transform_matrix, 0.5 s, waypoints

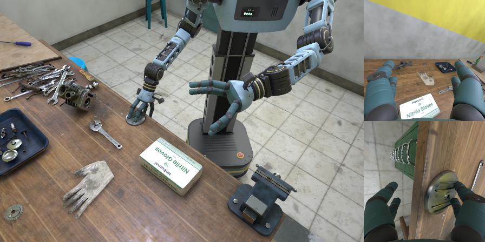R 240 -496 764, 46 -33 -83, 68 -47 56, 107, tips 19 -59 131, 19 64 130, -19 63 130, -19 -59 131. L 596 -277 1166, 29 -94 -16, -91 -32 28, 112, tips 19 66 131, 19 -66 131, -19 -66 132, -19 66 131. Camera 1046 -377 1617, -67 7 -74, 6 100 3
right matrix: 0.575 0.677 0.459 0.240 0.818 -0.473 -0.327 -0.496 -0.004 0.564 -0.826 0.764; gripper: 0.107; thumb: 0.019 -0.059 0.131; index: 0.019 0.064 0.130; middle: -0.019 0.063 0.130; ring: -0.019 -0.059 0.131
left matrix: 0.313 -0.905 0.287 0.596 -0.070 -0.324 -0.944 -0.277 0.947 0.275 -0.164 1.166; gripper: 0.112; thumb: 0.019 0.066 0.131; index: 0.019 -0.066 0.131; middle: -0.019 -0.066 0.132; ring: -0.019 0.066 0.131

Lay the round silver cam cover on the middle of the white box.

right matrix: 0.575 0.681 0.453 0.211 0.818 -0.476 -0.323 -0.467 -0.004 0.556 -0.831 0.763; gripper: 0.090; index: 0.019 0.053 0.132; middle: -0.019 0.054 0.132
left matrix: 0.312 -0.905 0.287 0.596 -0.070 -0.324 -0.944 -0.276 0.947 0.275 -0.164 1.166; middle: -0.019 -0.066 0.131
